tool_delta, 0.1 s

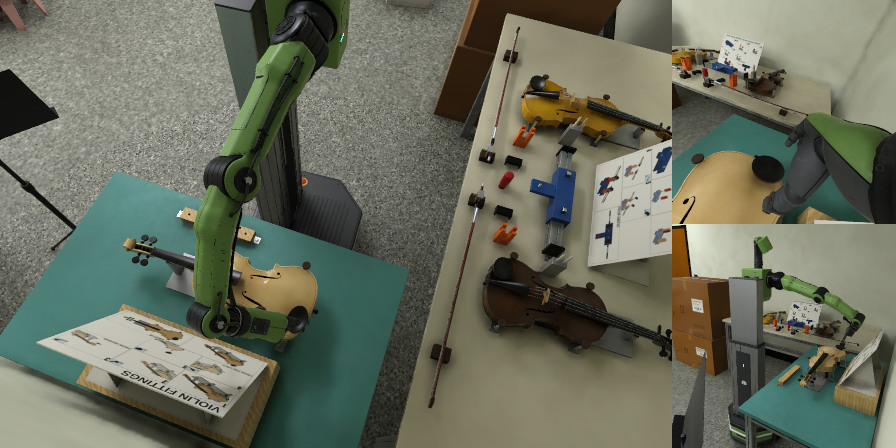R -104 1052 278, 11 93 35, 96 0 -28, 54, tips 15 0 124, 15 95 126, 6 43 74, -10 40 66. Base. Camera 1289, 3 89 45, 100 -3 0

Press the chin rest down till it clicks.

R502500487500502499500t500500500i500500500m500501499r500500500 B500500500
